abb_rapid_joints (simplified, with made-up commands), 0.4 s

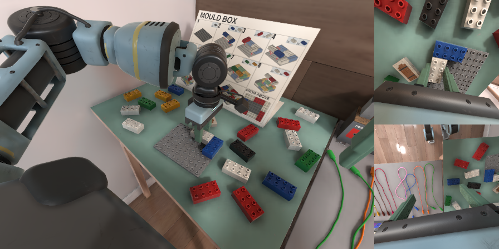R joints 153 32 -88 108 -59 99 -101, 417 -114 209, 0 0 -100, 0 100 0, 110. L joints 140 41 -107 108 101 -82 151, 498 191 27, 0 1 -100, -100 5 0, 31. Torso joints 319. Base. Head 35 44. Camera 209 47 374, 59 41 -69, 57 -82 0
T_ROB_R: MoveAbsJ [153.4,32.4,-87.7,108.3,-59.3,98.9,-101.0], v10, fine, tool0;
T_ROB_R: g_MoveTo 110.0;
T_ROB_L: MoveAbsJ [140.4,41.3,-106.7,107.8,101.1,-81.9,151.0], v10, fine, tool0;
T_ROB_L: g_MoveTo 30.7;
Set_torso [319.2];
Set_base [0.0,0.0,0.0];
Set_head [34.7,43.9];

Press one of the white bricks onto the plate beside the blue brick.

T_ROB_R: MoveAbsJ [153.2,32.3,-87.8,107.9,-59.4,99.0,-101.3], v10, fine, tool0;
T_ROB_L: MoveAbsJ [138.3,41.0,-107.4,107.6,99.2,-80.4,151.2], v30, fine, tool0;
T_ROB_L: g_MoveTo 0.0;
Set_base [-0.1,0.1,0.0];
